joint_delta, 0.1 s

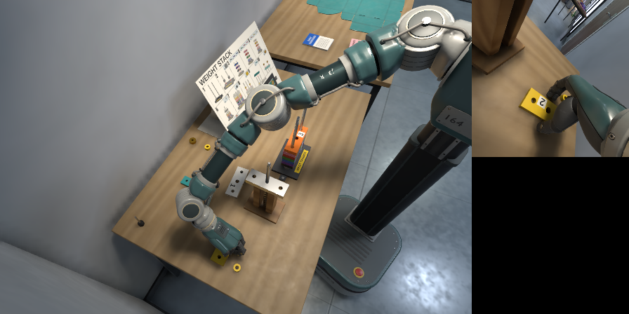R joints 60 36 -94 35 132 -73 -129, 549 -268 15, 8 5 -100, -35 94 2, 58, tips 15 0 124, 21 73 126, 4 73 125, -10 40 59, -21 38 54. Torso joints 765. Base. Camera 688 -46 868, -37 -43 -82, -72 69 -4

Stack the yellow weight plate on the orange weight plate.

R500500500500500500500491t500506500i502495500m502496500r500500507l500501506 B500500500
